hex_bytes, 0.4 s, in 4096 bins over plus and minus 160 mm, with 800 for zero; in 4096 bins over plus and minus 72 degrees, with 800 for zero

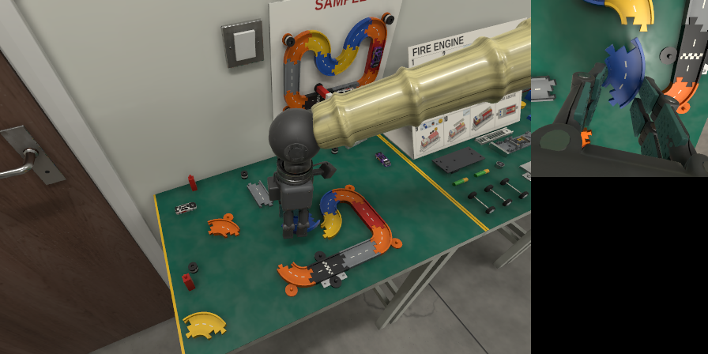R 34 518 363, 0 100 0, 10 0 -99, 42. Base. Camera 583, -4 72 69, 100 5 0

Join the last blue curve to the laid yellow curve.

93E758920802800B07AB0800800800
